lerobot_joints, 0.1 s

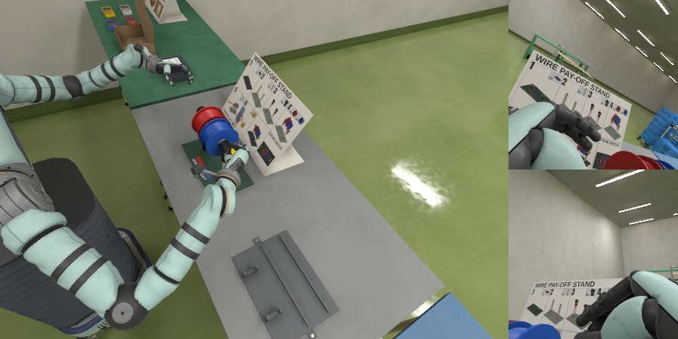R joints 19 65 6 103 114 -37 29, 554 -333 251, 38 82 -44, 89 -18 43, 5, tips 11 30 105, 19 46 107, 3 48 106. L joints 56 31 -19 85 103 -54 62, 602 17 259, -19 -97 -18, -98 19 0, 45, tips 12 -10 104, 18 -68 106, 3 -68 105. Torso joints 238. Base. Camera 208 -742 833, 46 42 -78, 75 -66 9
{"right_j1.pos": 18.9, "right_j2.pos": 65.3, "right_j3.pos": 6.0, "right_j4.pos": 102.6, "right_j5.pos": 113.7, "right_j6.pos": -36.6, "right_j7.pos": 28.8, "right_grip.pos": 6, "right_thumb_x.pos": 11.2, "right_thumb_y.pos": 29.6, "right_thumb_z.pos": 104.5, "right_index_x.pos": 19.0, "right_index_y.pos": 46.3, "right_index_z.pos": 106.7, "right_middle_x.pos": 2.9, "right_middle_y.pos": 47.6, "right_middle_z.pos": 105.8, "left_j1.pos": 56.5, "left_j2.pos": 30.6, "left_j3.pos": -19.3, "left_j4.pos": 85.2, "left_j5.pos": 103.4, "left_j6.pos": -54.3, "left_j7.pos": 62.5, "left_grip.pos": 56, "left_thumb_x.pos": 12.2, "left_thumb_y.pos": -10.2, "left_thumb_z.pos": 104.4, "left_index_x.pos": 17.8, "left_index_y.pos": -68.1, "left_index_z.pos": 105.7, "left_middle_x.pos": 3.1, "left_middle_y.pos": -68.1, "left_middle_z.pos": 105.4, "t1.pos": 237.7, "forward.pos": 0.0, "left.pos": 0.0, "turn_left.pos": 0.0}

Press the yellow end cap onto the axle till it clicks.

{"right_j1.pos": 14.6, "right_j2.pos": 65.9, "right_j3.pos": 13.4, "right_j4.pos": 100.9, "right_j5.pos": 121.8, "right_j6.pos": -42.5, "right_j7.pos": 25.0, "right_grip.pos": 57, "right_thumb_x.pos": 12.2, "right_thumb_y.pos": 8.6, "right_thumb_z.pos": 104.5, "right_index_x.pos": 19.4, "right_index_y.pos": 68.0, "right_index_z.pos": 106.1, "right_middle_x.pos": 3.2, "right_middle_y.pos": 67.2, "right_middle_z.pos": 105.3, "left_j1.pos": 56.5, "left_j2.pos": 30.6, "left_j3.pos": -19.3, "left_j4.pos": 85.1, "left_j5.pos": 103.3, "left_j6.pos": -54.3, "left_j7.pos": 62.5, "left_grip.pos": 56, "left_thumb_x.pos": 11.7, "left_thumb_y.pos": -9.4, "left_thumb_z.pos": 104.2, "left_index_x.pos": 17.8, "left_index_y.pos": -68.0, "left_index_z.pos": 105.7, "left_middle_x.pos": 3.1, "left_middle_y.pos": -68.1, "left_middle_z.pos": 105.4, "t1.pos": 237.7, "forward.pos": 0.0, "left.pos": 0.0, "turn_left.pos": 0.0}
